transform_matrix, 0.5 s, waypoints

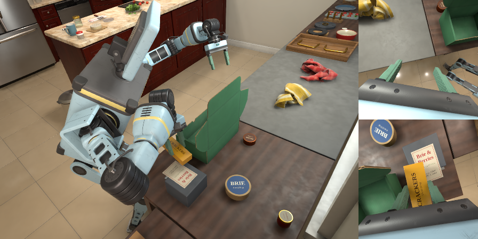R 372 -241 148, 16 -17 -97, -69 -72 1, 48. L 556 326 196, 23 -41 -88, -87 -49 0, 82. Base. Camera 508 -855 803, -14 76 -64, 99 10 -10
right matrix: 0.704 -0.691 0.164 0.372 -0.671 -0.722 -0.169 -0.241 0.235 0.009 -0.972 0.148; gripper: 0.048
left matrix: 0.437 -0.869 0.232 0.556 -0.768 -0.494 -0.408 0.326 0.469 0.000 -0.883 0.196; gripper: 0.082
base: 0.000 0.000 0.000

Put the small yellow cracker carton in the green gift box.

right matrix: 0.803 -0.530 0.274 0.441 -0.497 -0.848 -0.184 -0.092 0.329 0.011 -0.944 0.132; gripper: 0.045
left matrix: 0.436 -0.869 0.232 0.556 -0.768 -0.494 -0.408 0.326 0.469 0.000 -0.883 0.196
